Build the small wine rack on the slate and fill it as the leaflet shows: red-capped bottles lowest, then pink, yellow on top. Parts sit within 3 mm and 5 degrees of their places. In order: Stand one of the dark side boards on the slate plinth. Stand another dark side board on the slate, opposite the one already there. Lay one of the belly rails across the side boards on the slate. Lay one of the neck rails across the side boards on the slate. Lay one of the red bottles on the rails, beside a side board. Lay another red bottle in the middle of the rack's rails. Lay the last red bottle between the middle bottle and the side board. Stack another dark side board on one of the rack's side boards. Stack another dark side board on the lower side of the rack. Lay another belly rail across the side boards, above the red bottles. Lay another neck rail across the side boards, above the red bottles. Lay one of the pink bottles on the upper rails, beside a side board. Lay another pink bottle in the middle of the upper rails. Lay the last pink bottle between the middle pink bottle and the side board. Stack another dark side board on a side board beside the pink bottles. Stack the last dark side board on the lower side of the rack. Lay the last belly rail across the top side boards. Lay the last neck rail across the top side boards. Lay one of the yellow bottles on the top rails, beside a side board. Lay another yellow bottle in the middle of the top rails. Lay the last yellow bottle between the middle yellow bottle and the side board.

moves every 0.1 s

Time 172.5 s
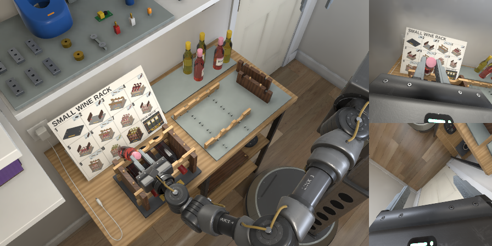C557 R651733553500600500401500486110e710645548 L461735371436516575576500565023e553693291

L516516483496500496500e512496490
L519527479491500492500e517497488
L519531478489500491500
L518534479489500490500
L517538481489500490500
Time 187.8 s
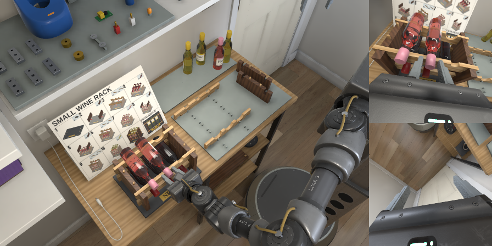C557 R651733553500600500401500486110e710645548 L486763367444550566576500565036e559687287

L502479504
L503474510499501500500e510498493
L505475516499502499500
L509479527498503499500
L513486537497503499500
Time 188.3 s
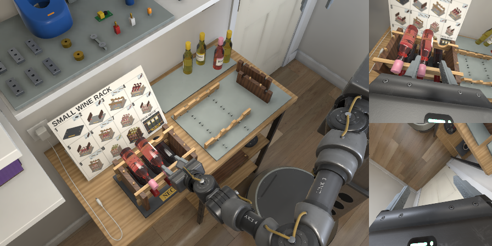C557 R652733553500600500401500486110e710645548 L488752373446551567578500563048e562686285

L515491547497504499500
L517495554497504498500
L518498556497505498500
L518498556497505498500
L518497556497505499500
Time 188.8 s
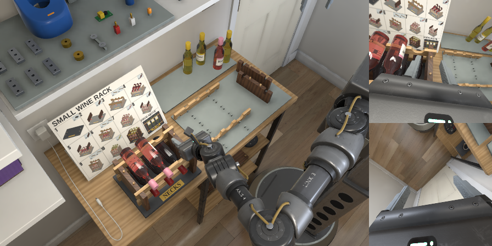C557 R651733553500600500401500486110e710645548 L497749399452556567582502557048e549690295

L519497557497505499500
L519497557497505498500
L519497557497505498500
L519497557497505498500e464502554
L519498556497505499500e467498558
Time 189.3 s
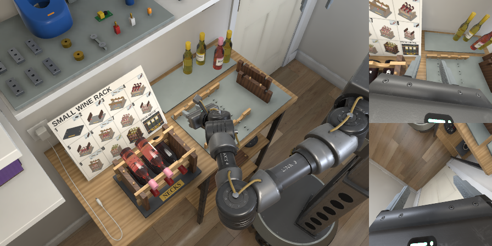C557 R651733553500600500401500486110e710645548 L508748428460561568587502549048e531695317

L519497556497505499500e470498560
L519497556497505499500
L519497557497505498500
L519498556497505498500
L519497556497505498500
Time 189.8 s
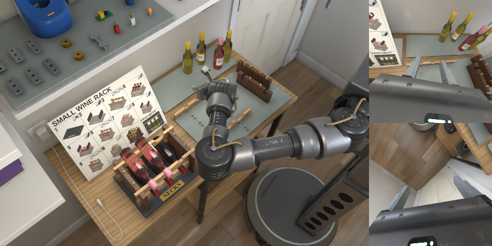C557 R651733553500600500401500486110e710645548 L518746456467565568591502541048e519694349

L519497556497505499500
L519497555497505499500e498490563
L519497556497505499500
L519497556497506499500
L519497556498505498500
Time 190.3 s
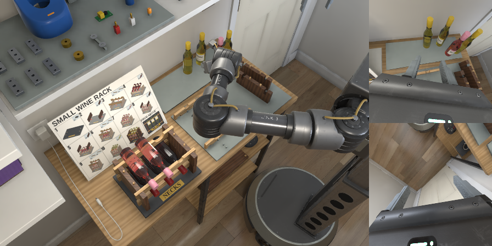C557 R651733553500600500401500486110e710645548 L528745485475569567595503532048e520690381

L519497556498505498500
L519497556498505499500
L519496555498506499500
L519497555498506499500
L517500550499505499500
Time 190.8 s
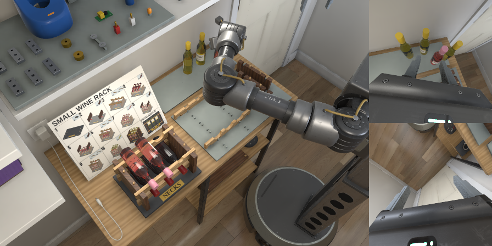C557 R651733553500600500401500486110e710645548 L539744513483573566597501523048e529689409

L515503545499504499500
L511506534499503499500
L508508525
L504508514500502500500
L502505507
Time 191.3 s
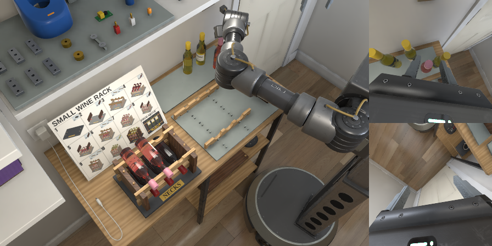C557 R652733553500600500401500486110e710645548 L545747529488574566598500518048e539690424

hold
hold
hold
L500500500
hold
L499501500500500500490
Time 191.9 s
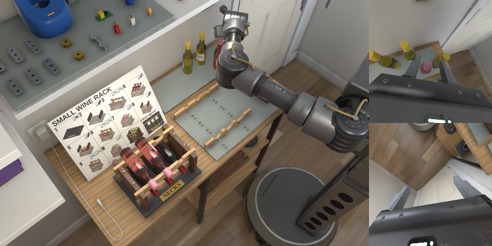C557 R651733553500600500401500486110e710645548 L545747530488574566598500517048e539690424

L499503500
L499508500
L499513500
L498517500500499499500
L499518500
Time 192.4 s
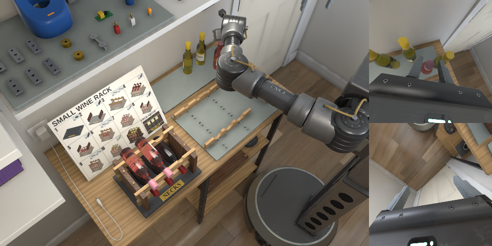C557 R651733553500600500401500486110e710645548 L544753530488574566598499518038e540693424

L500516499500500500500
L500511499
L499505500
hold
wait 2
L500500499500500500462
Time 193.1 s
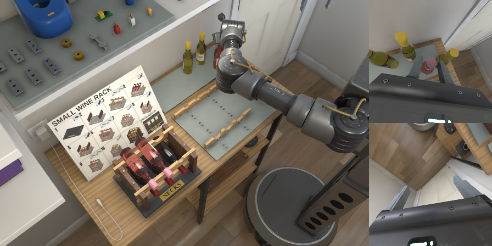C557 R651733553500600500401500486110e710645548 L544757530488574566598500518038e540697424

hold
hold
hold
hold
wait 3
L500497500
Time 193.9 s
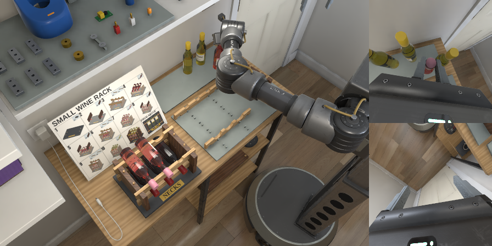C557 R651733553500600500401500486110e710645548 L544757530488574566598500518024e540697424

L500493500
L500485500
L501477500
L502471499501499501500e497480499
Re500500501 L503469496502498502500e496480496
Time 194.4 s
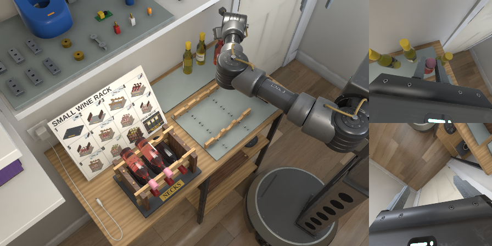C557 R651733553500600500401500486110e710645548 L545748530487574566598500519024e539691424

L505468493504496503500e494484493
L508469490506495505500e493486491
L511468488509493506500
L512468485511491507500
L513468486511491507500
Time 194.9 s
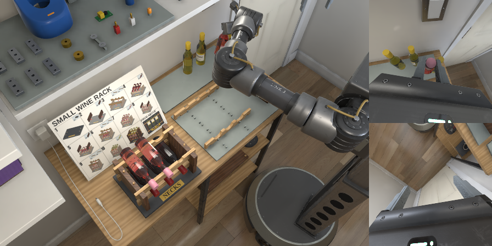C557 R651733553500600500401500486110e710645548 L549732524472562573595506531024e536684420

L511472487509492506500
L506475488507494504500
L499477488505495503500
L490480484504496503500
L483482477504497503500
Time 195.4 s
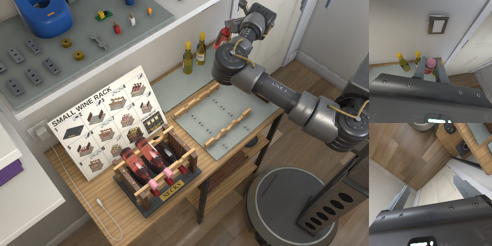C557 R652734553500600499401500486110e710645548 L549721517461553576591509540024e535679418

L476488467505497502500
L470493460505496503500
L467498454506496503500
L467500451506496503500
L467501449506495503500e481512441
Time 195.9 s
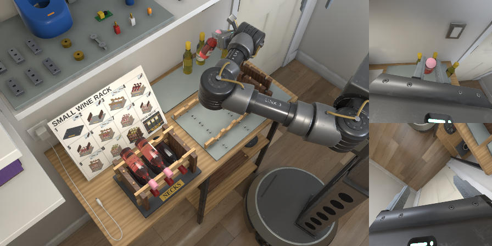C557 R651733553500600499401500486110e710645548 L533719496454544578588508547024e524681397

L468500448507495503500e483513436
L470501448507495503500
L470501446506496503500
L472501447506496503500
L473501446507496503500
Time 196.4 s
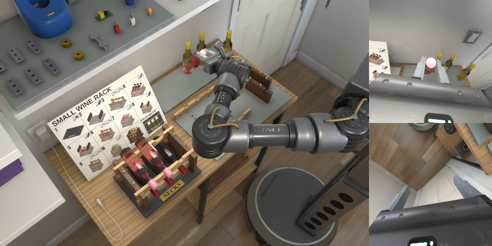C557 R651733553500600499401500486110e710645548 L517720470447533578584506555024e518691362

L475502446507496503500
L476501445507496503500e520523427
L477500445507496504500e524516433
L478500444507496504500
L479501444506496503500
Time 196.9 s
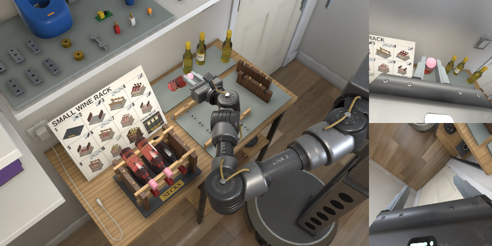C557 R651733553500600500401500486110e710645548 L504721442440522577580503561024e527701326

L480501446506496502500
L481500449506496502500
L483500453505497502500
L483499455503498502500
L483499455
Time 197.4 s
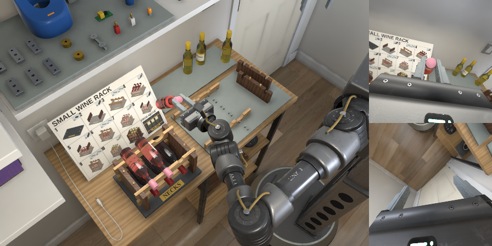C557 R651733553500600500401500486110e710645548 L494722417437515576577500564024e541697304

L483500453501499501500
L483504453501499501500
L485510459
L488517467
L493520478500499501500
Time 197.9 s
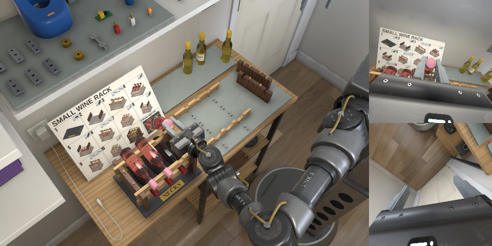C557 R651733553500600500401500486110e710645548 L486728397436514576576500564024e551689293

L496520487
L498516494
L500509498
hold
hold
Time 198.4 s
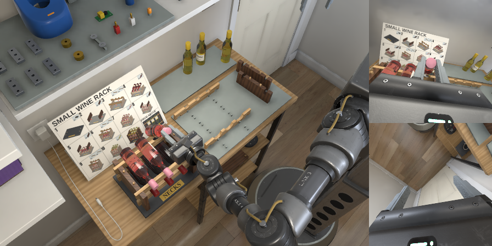C557 R651733553500600500401500486110e710645548 L485734395436515575576500565024e550691293

hold
hold
L500498501502501501500
hold
L500498500501500501500
hold
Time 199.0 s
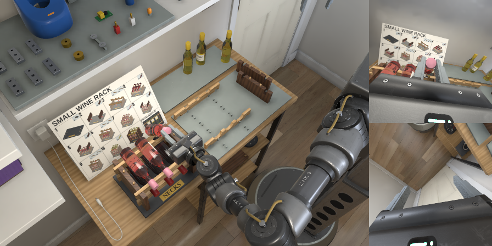C557 R651733553500600500401500486110e710645548 L485733395436514576576500565024e550691293

hold
hold
L502499499
L503501498
L505504495500500500500
L508507492499500499500
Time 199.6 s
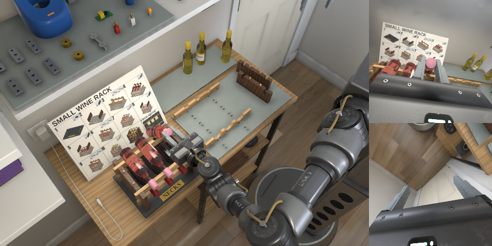C557 R651733553500600500401500486110e710645548 L486734394436514576576500565024e551690293

L512512487497500497500
L516517483495500496500
L519527479491500492500
L520531478489500490500
L518534479489500490500e511492491
